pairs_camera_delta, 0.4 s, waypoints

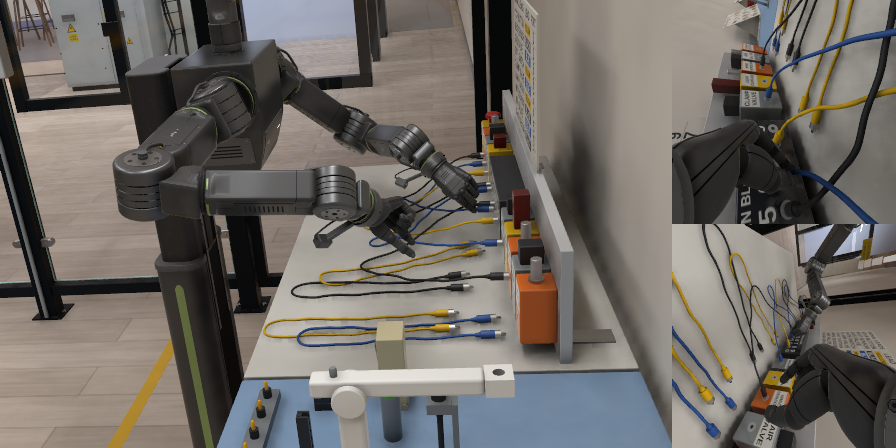R 125 37 1339, 72 66 22, 10 -42 90, 20, tips 13 17 105, 13 62 106, 5 37 62, -8 34 55, -18 32 50. L 303 -33 1743, 69 60 40, -26 -32 91, 0, tips 10 -27 106, 15 -39 104, 6 -37 53, -8 -36 47, -19 -35 43. Base. Camera 721, -10 -92 -38

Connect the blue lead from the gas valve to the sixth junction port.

R: position x=+1 y=+0 z=+1 rotation rx=+0.0 ry=-0.3 rz=+0.1 grip=+1 thumb thumb_x=+0 thumb_y=-1 thumb_z=+0 index index_x=+0 index_y=+0 index_z=+0 middle middle_x=+0 middle_y=+0 middle_z=+0 little little_x=+0 little_y=+0 little_z=+0 | L: position x=+15 y=+0 z=-1 rotation rx=-0.3 ry=+0.6 rz=+0.1 thumb thumb_x=+5 thumb_y=-21 thumb_z=-7 index index_x=+3 index_y=+13 index_z=-6 middle middle_x=+0 middle_y=+0 middle_z=+0 ring ring_x=+0 ring_y=+0 ring_z=+0 little little_x=+1 little_y=+1 little_z=+1 | base forward=+0 left=+0 turn_left=+0.0
